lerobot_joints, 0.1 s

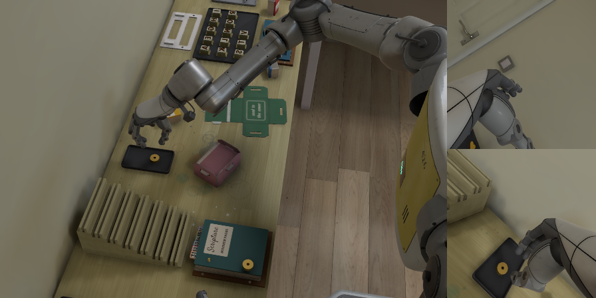R joints 48 57 -69 99 37 -48 57, 701 -268 68, 0 1 -100, 98 20 1, 31, tips 15 27 134, 25 74 135, 7 74 135, -11 43 71. L joints 2 94 -47 139 -59 -67 -138, 486 331 371, 79 -60 12, -61 -79 -2, 104, tips 9 10 133, 25 -112 135, 6 -113 135, -11 -113 131. Torso joints 773. Base. Camera 360 665 1176, 10 -64 -76, -98 -17 1
{"right_j1.pos": 48.4, "right_j2.pos": 57.1, "right_j3.pos": -68.7, "right_j4.pos": 98.8, "right_j5.pos": 37.2, "right_j6.pos": -47.8, "right_j7.pos": 56.9, "right_grip.pos": 30, "right_thumb_x.pos": 14.7, "right_thumb_y.pos": 27.0, "right_thumb_z.pos": 133.8, "right_index_x.pos": 25.1, "right_index_y.pos": 74.2, "right_index_z.pos": 135.3, "right_middle_x.pos": 7.1, "right_middle_y.pos": 73.9, "right_middle_z.pos": 135.4, "right_ring_x.pos": -10.6, "right_ring_y.pos": 43.1, "right_ring_z.pos": 71.0, "left_j1.pos": 2.1, "left_j2.pos": 94.2, "left_j3.pos": -47.4, "left_j4.pos": 138.7, "left_j5.pos": -59.0, "left_j6.pos": -66.5, "left_j7.pos": -137.9, "left_grip.pos": 100, "left_thumb_x.pos": 8.8, "left_thumb_y.pos": 9.9, "left_thumb_z.pos": 133.1, "left_index_x.pos": 24.9, "left_index_y.pos": -112.5, "left_index_z.pos": 134.8, "left_middle_x.pos": 6.5, "left_middle_y.pos": -112.5, "left_middle_z.pos": 135.3, "left_ring_x.pos": -11.4, "left_ring_y.pos": -113.2, "left_ring_z.pos": 131.3, "t1.pos": 772.8, "forward.pos": 0.0, "left.pos": 0.0, "turn_left.pos": 0.0}

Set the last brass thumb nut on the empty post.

{"right_j1.pos": 47.7, "right_j2.pos": 58.2, "right_j3.pos": -68.4, "right_j4.pos": 101.2, "right_j5.pos": 36.8, "right_j6.pos": -48.8, "right_j7.pos": 57.8, "right_grip.pos": 30, "right_thumb_x.pos": 14.7, "right_thumb_y.pos": 27.1, "right_thumb_z.pos": 133.8, "right_index_x.pos": 25.1, "right_index_y.pos": 74.5, "right_index_z.pos": 135.4, "right_middle_x.pos": 7.1, "right_middle_y.pos": 73.9, "right_middle_z.pos": 135.4, "right_ring_x.pos": -10.6, "right_ring_y.pos": 43.1, "right_ring_z.pos": 71.1, "left_j1.pos": 2.1, "left_j2.pos": 94.1, "left_j3.pos": -47.4, "left_j4.pos": 138.7, "left_j5.pos": -58.9, "left_j6.pos": -66.5, "left_j7.pos": -138.0, "left_grip.pos": 100, "left_thumb_x.pos": 8.8, "left_thumb_y.pos": 9.9, "left_thumb_z.pos": 133.1, "left_index_x.pos": 24.9, "left_index_y.pos": -112.5, "left_index_z.pos": 134.8, "left_middle_x.pos": 6.5, "left_middle_y.pos": -112.5, "left_middle_z.pos": 135.3, "left_ring_x.pos": -11.4, "left_ring_y.pos": -113.2, "left_ring_z.pos": 131.3, "t1.pos": 772.9, "forward.pos": 0.0, "left.pos": -0.1, "turn_left.pos": 0.0}
